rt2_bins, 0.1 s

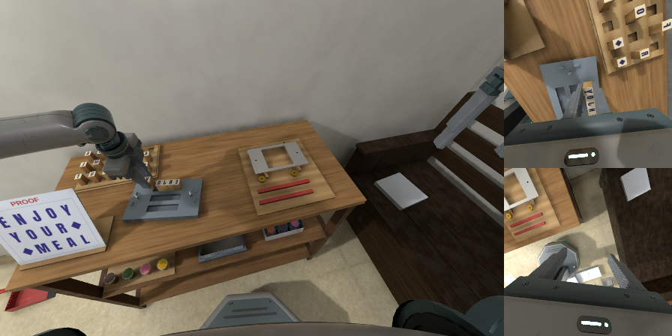R 388 -473 326, 0 0 -100, -30 -96 0, 102. L 536 324 73, 12 0 -99, 99 0 12, 23. Base. Camera 131 -6 589, 65 -4 -76, -6 -100 0

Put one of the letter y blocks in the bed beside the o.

0 128 128 128 128 128 128 52 128 127 127 128 128 128 225 128 128 128
